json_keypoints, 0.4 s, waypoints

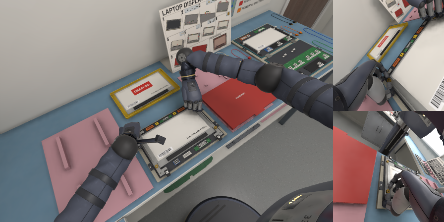R 542 -156 1, -6 3 -100, -93 37 6, 5, tips 17 32 106, 18 61 108, 7 44 74, -10 40 66, -21 39 59. L 554 122 1, 6 -3 -100, -90 43 -7, 5, tips 17 -33 106, 18 -62 108, 6 -44 74, -10 -40 66, -21 -39 59. Base. Camera 216 185 634, 50 -30 -82, -57 -82 -5
{"right": {"points": [548.4, -159.5, 121.1, 553.4, -161.1, 0.5, 530.0, -151.6, 2.1], "thumb": [17.2, 32.4, 106.4], "index": [18.5, 61.5, 107.9], "middle": [6.5, 43.9, 73.9], "ring": [-9.7, 40.3, 66.0], "little": [-21.4, 38.9, 59.4]}, "left": {"points": [546.3, 125.3, 121.0, 542.7, 127.7, 0.4, 565.1, 116.9, 2.1], "thumb": [17.5, -32.8, 106.2], "index": [18.1, -61.7, 108.3], "middle": [6.4, -43.5, 74.1], "ring": [-9.7, -40.1, 65.7], "little": [-21.5, -39.4, 59.2]}, "base": [0.0, 0.0, 0.000]}

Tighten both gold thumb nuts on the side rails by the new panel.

{"right": {"points": [548.4, -158.2, 120.8, 551.0, -159.0, 0.4, 532.6, -151.1, 1.6], "thumb": [17.2, 32.8, 106.7], "index": [18.4, 56.5, 107.9], "middle": [5.7, 44.1, 73.5], "ring": [-9.7, 40.4, 65.4], "little": [-21.2, 38.9, 59.5]}, "left": {"points": [547.2, 125.2, 120.3, 545.6, 126.6, -0.1, 563.6, 117.1, 1.3], "thumb": [17.3, -34.4, 105.5], "index": [18.3, -57.2, 107.0], "middle": [6.4, -43.6, 74.3], "ring": [-9.8, -40.7, 66.1], "little": [-20.8, -38.9, 59.2]}}
